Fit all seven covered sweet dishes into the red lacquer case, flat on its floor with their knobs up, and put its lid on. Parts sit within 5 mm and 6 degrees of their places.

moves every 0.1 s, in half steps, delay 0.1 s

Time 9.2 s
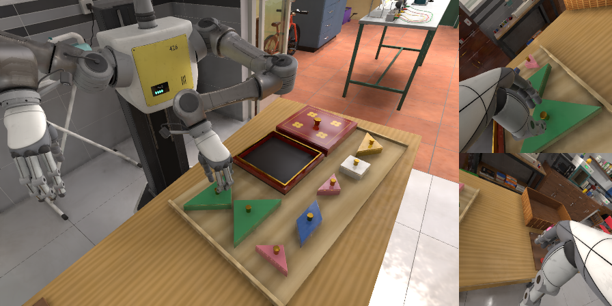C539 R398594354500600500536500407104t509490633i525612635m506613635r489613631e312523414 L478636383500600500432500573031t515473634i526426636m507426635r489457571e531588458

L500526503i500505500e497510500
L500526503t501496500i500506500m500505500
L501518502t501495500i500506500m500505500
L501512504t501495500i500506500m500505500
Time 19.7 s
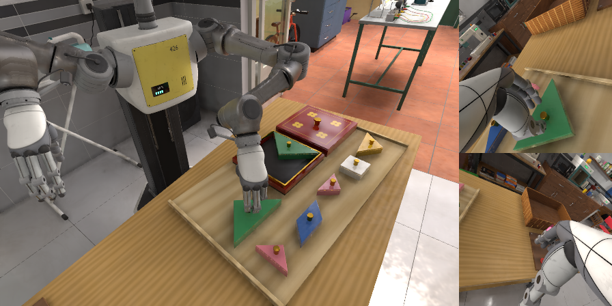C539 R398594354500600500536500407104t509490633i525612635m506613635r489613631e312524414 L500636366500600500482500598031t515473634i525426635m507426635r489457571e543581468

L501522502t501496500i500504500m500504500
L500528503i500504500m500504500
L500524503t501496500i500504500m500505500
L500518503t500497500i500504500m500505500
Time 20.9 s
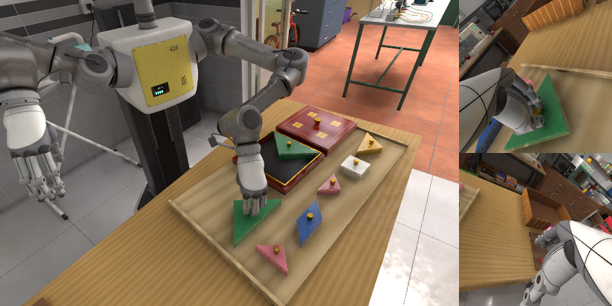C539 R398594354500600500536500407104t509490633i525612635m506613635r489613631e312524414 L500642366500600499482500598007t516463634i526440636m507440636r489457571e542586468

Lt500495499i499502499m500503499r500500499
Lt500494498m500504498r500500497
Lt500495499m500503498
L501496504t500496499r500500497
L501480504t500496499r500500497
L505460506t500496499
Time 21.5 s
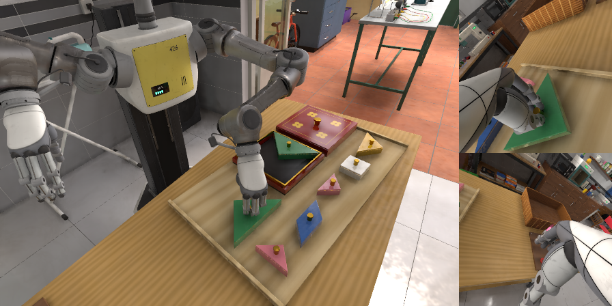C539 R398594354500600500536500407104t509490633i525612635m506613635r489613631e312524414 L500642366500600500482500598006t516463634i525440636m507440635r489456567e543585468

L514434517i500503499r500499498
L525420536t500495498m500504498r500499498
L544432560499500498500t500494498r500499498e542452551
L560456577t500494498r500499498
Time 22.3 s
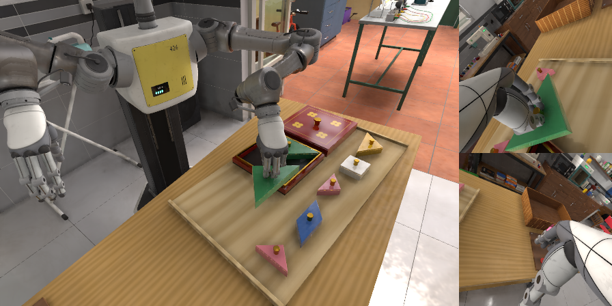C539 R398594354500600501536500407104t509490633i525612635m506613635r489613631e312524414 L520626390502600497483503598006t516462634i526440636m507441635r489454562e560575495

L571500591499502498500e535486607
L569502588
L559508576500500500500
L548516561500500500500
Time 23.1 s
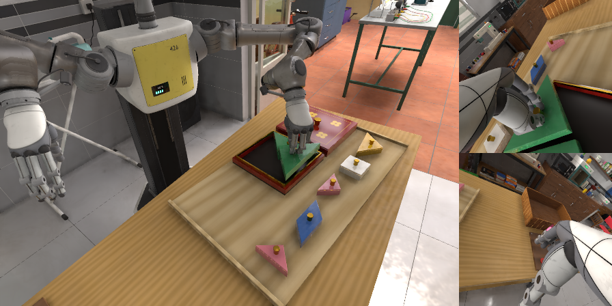C539 R398594354500600500536500407104t509490633i525612635m506613635r489613631e312524414 L539631414502600496483504599006t516462634i526440636m506441635r489454562e566576524

Lt500495499i499504499
hold
hold
L500500503499502498500
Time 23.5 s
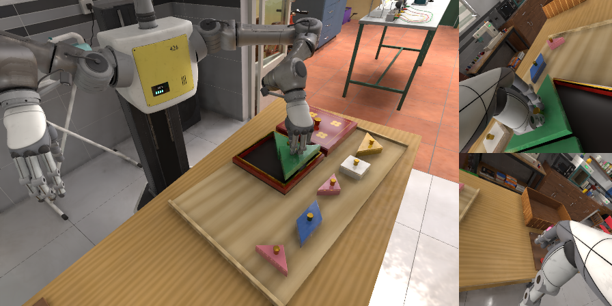C539 R398594354500600500536500407104t509490633i525612635m506613635r489613631e312524414 L539631414502600496483504599006t516463634i526441636m506441635r489454562e566576524

L500504503
L500510503
L501514502t500494498i499503498m500503499
L501520502
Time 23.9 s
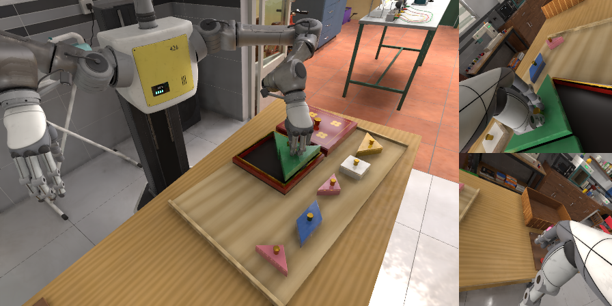C539 R398594354500600500536500407104t509490633i525612635m506613635r489613631e312524414 L539634414503600496484505599005t516463634i526441636m506441635r489454562e566578524

L500524503t500494499
L501524502t500495499
L504520502t500495498
L504514502t500495498
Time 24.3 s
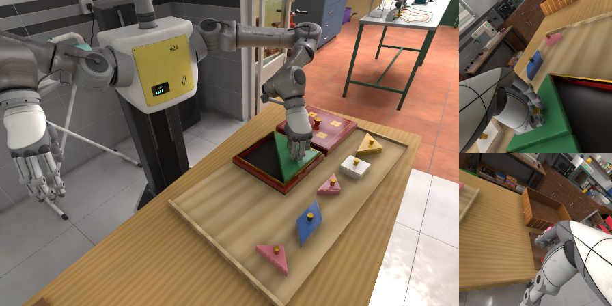C539 R398594354500600500536500407104t509490633i525612635m506613635r489613631e312524414 L540638414503600496484505599006t516462634i526440635m507441636r489454562e566581524

L501508502t500494498
Lt500494498
L500500503498500501500t500494499
Lt500494498
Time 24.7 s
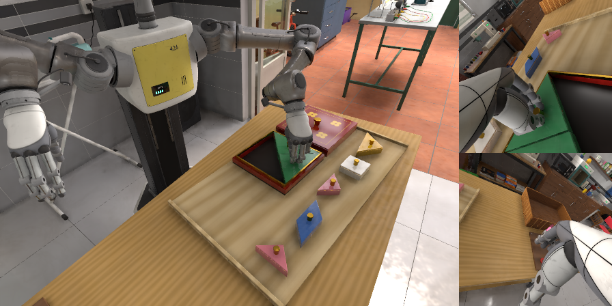C539 R398594354500600500536500407104t509490633i525612635m506613635r489613631e312524414 L540640414503600496484505599006t516463634i525441635m507441635r489454562e566582524

Lt500494498
L501500502t500496499i500502500m500502499
Lt500499500i500501500m500501500
Lt500501500i500500499m500499500
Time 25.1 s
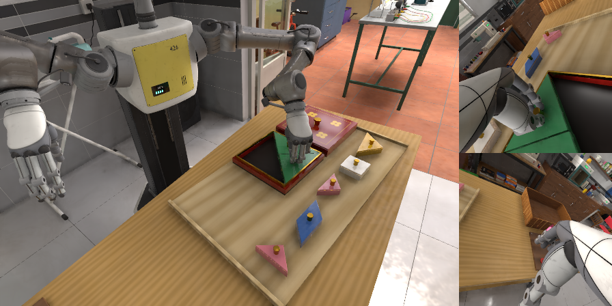C539 R398594354500600500536500407104t509490633i525612635m506613635r489613631e312524414 L540641414502600495484505599007t516463634i526440635m507441636r489454562e566583524

L500500503i500499500
Lt500501500i500499500m500499500
Lt500502500i500498500m500499500
Lt499504500i500497500m500496500
Lt499508500i500492500m500491499r500501503
Lt498513500i500489500m500487499r500501505
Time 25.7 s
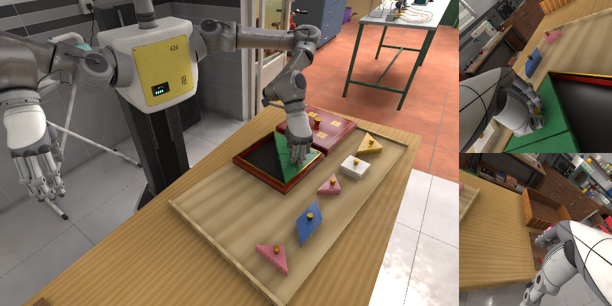C539 R398594354500600500536500407104t509490633i525612635m506613635r489613631e312524414 L540641414502600495484505599014t516466633i526436635m507436635r489455563e566583524

Lt498514500i500490500m500490500r500501506
Lt498512500r500501505
Lt499508501r500501504
L500494503
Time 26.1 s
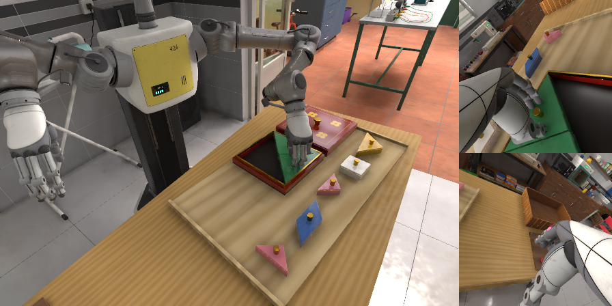C539 R398594354500600500536500407104t509490633i525612635m506613635r489613631e312524414 L540641414502600495484505599037t514479633i526426635m507426635r489456570e566583524

L500486503e500486497
L500476500t500498500e502476499
L508466504500498500500t501493500e502474499
L527464512500490500500t501492500e502476509
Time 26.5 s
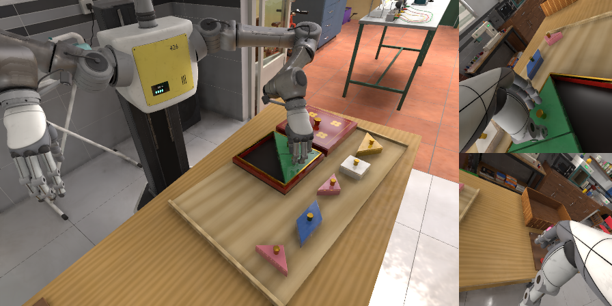C539 R398594354500600500536500407104t509490633i525612635m506613635r489613631e312524414 L541636414502600496483505598035t514478634i526426635m507426635r489457571e566579525

L552466518500482500500t501494500
L578480525501474502500
L596492532501468502500
L603496534501464502500t500499500
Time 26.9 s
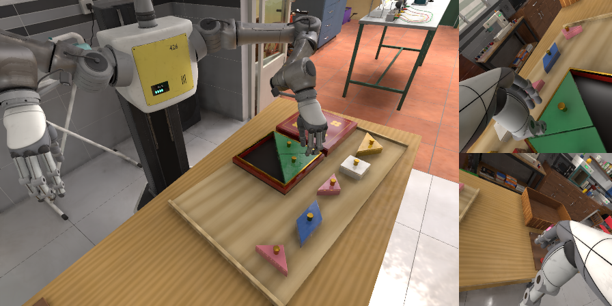C539 R398594354500600500536500407104t509490633i525612635m506613635r489613631e312523414 L555632418502600497467504594031t515474634i526426635m507426635r489457571e566575531

L603498534503464500500
L600498534502464499500
L600498534502464499500e501490517
L600498534500464500500
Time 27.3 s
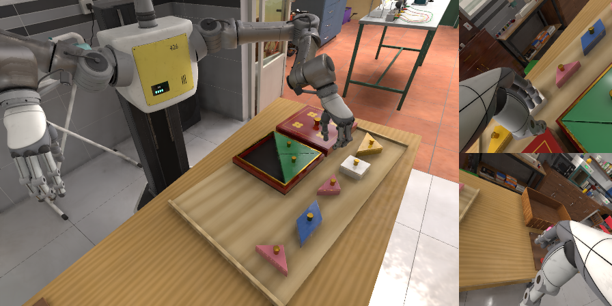C539 R398594354500600500536500407104t509490633i525612635m506613635r489613631e312523414 L579632426502600499441502581031t515473634i526426635m507426635r489457571e566574536

L601496532500464500500
L601498532501466502500
L599500532501466502500
L596502532500466500500
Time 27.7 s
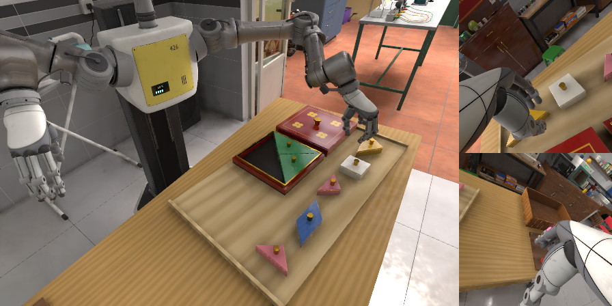C539 R398594354500600500536500407104t509490633i525612635m506613635r489613631e312523414 L600632432500600499423500564031t515473634i526426635m507426635r489457571e566573537

L583506529502470499500
L563514522502478499500e503506485
L538518513500486497500
hold
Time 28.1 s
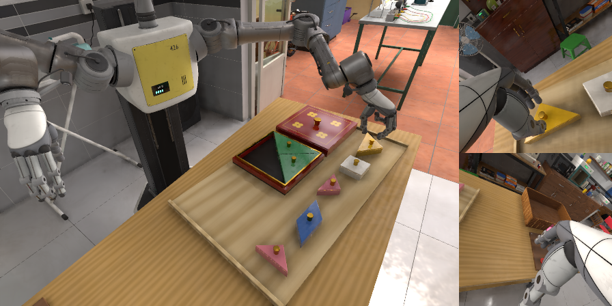C539 R398594354500600500536500407104t509490633i525612635m506613635r489613631e312523414 L612635436500600500415500552031t515473634i526426635m507426635r489457571e566575536

L502504503
L498498501500500500500
hold
hold
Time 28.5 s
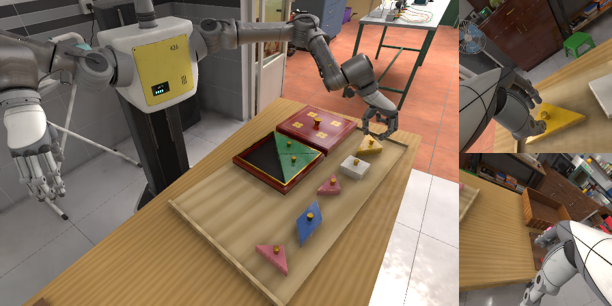C539 R398594354500600500536500407104t509490633i525612635m506613635r489613631e312523414 L612635436500600500414500552031t515473634i526426635m507426635r489457571e566575535

L498510501t500497500i500502500m500503500
L498520501t501495500i500504500m500505500
L498526501i500504500m500505500
L500524500t501496500i500504500m500505500
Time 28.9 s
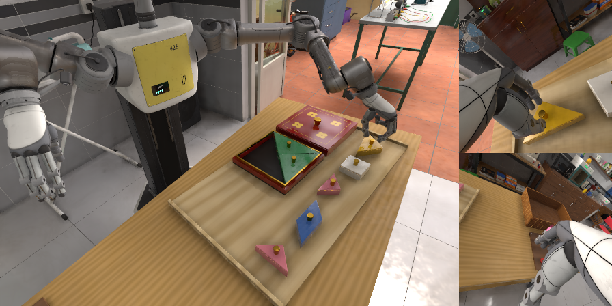C539 R398594354500600500536500407104t509490633i525612635m506613635r489613631e312523414 L612639436500600500414500552023t515469634i526429635m507431635r489457571e566577535

L498520501t501496500i500504500m500505500
L498512501i500504500m500505500
L498504501t501496500i500504500m500505500
Lt501496500i500504500m500505500
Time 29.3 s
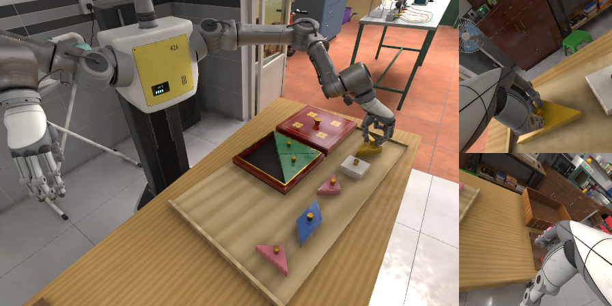C539 R398594354500600500536500407104t509490633i525612635m506613635r489613631e312523414 L612642436500600500415500552013t516465634i526434635m507437635r489457571e566579535

Li500505500m500505500
Lt500501500i500505500m500505500
Li500505500m500501500
Li500505500
